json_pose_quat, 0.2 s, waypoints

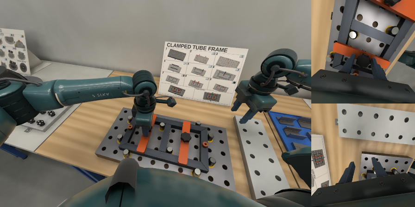R 341 -387 991, 0 1 -100, -99 12 0, 50. L 381 -36 943, 0 1 -100, -95 31 1, 47. Base. Head -11 45. Camera 109 -16 1350, 69 -14 -71, -20 -98 0
{"right": {"position": [0.341, -0.387, 0.991], "rotation": [0.003, -0.662, 0.749, 0.001], "gripper": 0.050}, "left": {"position": [0.381, -0.036, 0.943], "rotation": [0.002, -0.588, 0.809, 0.004], "gripper": 0.047}, "base": [0.000, 0.000, 0.000], "head": [-0.196, 0.785]}

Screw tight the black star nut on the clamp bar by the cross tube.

{"right": {"rotation": [0.004, -0.663, 0.748, 0.001]}, "left": {"position": [0.381, -0.036, 0.944], "rotation": [0.003, -0.765, 0.644, 0.003]}, "head": [-0.199, 0.786]}
